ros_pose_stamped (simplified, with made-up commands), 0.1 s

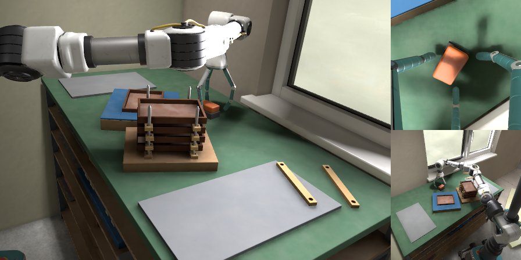R 380 -748 837, -1 0 -100, 59 -81 0, 92, tips 0 -53 200, 45 26 199, -45 26 200. Base. Camera -738 -484 1290, 88 -17 -44, -15 -99 8
pose: {position: {x: 0.3799, y: -0.7485, z: 0.8371}, orientation: {x: -0.950, y: -0.311, z: 0.003, w: 0.001}}
gripper: {position: 0.0916}
thumb: {thumb_x: 0.0000, thumb_y: -0.0526, thumb_z: 0.1999}
index: {index_x: 0.0451, index_y: 0.0259, index_z: 0.1994}
middle: {middle_x: -0.0451, middle_y: 0.0260, middle_z: 0.1997}
base: {forward: 0.0000, left: 0.0000, turn_left: 0.000}

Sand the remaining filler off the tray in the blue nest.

pose: {position: {x: 0.3805, y: -0.7484, z: 0.8147}, orientation: {x: -0.950, y: -0.312, z: 0.001, w: 0.001}}
gripper: {position: 0.0922}
thumb: {thumb_x: 0.0000, thumb_y: -0.0528, thumb_z: 0.1999}
index: {index_x: 0.0454, index_y: 0.0260, index_z: 0.1994}
middle: {middle_x: -0.0452, middle_y: 0.0260, middle_z: 0.1997}
base: {forward: -0.0001, left: 0.0000, turn_left: 0.000}
